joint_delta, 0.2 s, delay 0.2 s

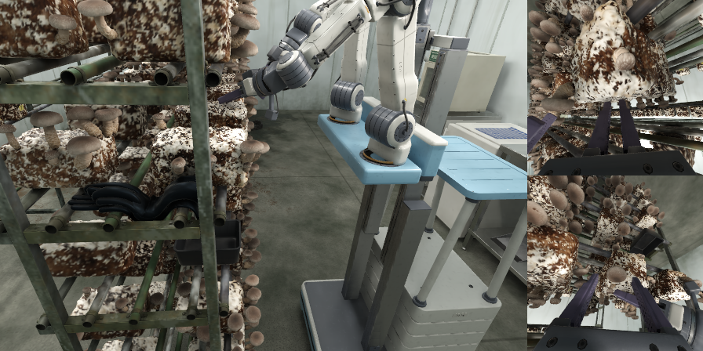R joints -40 -4 116 -24 30 37, 652 67 1403, 60 24 -76, -35 94 2, 62. L joints 16 7 124 88 51 -126, 747 126 1394, 66 -61 -43, 69 72 5, 14. Torso joints 939. Camera 717 975 1604, -9 -88 -47, -100 8 3

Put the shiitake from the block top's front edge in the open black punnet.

R511564491468446531494 L498505503502496494500
